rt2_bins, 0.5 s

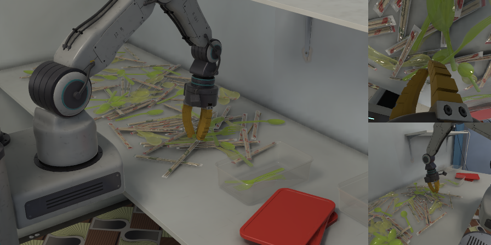R 465 81 31, -18 -4 -98, 84 -53 -14, 6. Camera -391 -1172 768, 50 76 -41, 83 -56 -3

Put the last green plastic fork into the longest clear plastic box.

0 128 128 144 129 125 128 243
